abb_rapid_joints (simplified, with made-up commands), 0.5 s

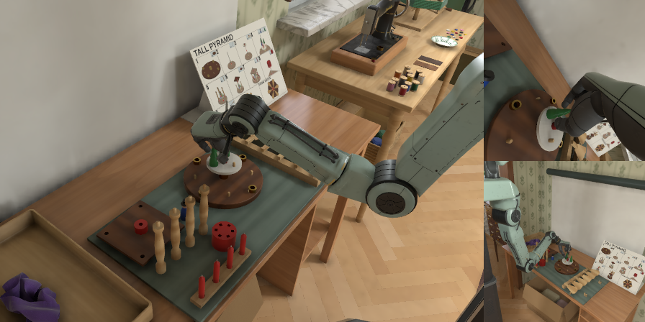R joints -22 11 101 -29 -76 5, 638 111 127, 11 -39 -92, 99 13 6, 15, tips 20 33 148, 20 81 150, 8 53 81, -13 48 76. Torso joints 703. Base. Camera 30 777 821, 48 -62 -62, -75 -66 8
MoveAbsJ [-21.8,11.0,101.0,-28.7,-75.7,4.8], v10, fine, tool0;
g_MoveTo 15.2;
Set_thumb [19.6,32.6,148.4];
Set_index [20.5,80.5,150.1];
Set_middle [8.1,53.2,81.4];
Set_ring [-13.3,48.1,76.0];
Set_torso [702.7];
Set_base [0.0,0.0,0.0];

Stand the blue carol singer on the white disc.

MoveAbsJ [-23.3,12.9,106.4,-24.4,-82.4,4.6], v150, fine, tool0;
g_MoveTo 18.2;
Set_thumb [19.6,30.3,148.4];
Set_index [20.1,81.7,149.8];
Set_middle [8.2,52.5,88.4];
Set_ring [-13.2,48.2,79.8];
Set_base [0.1,0.0,0.0];
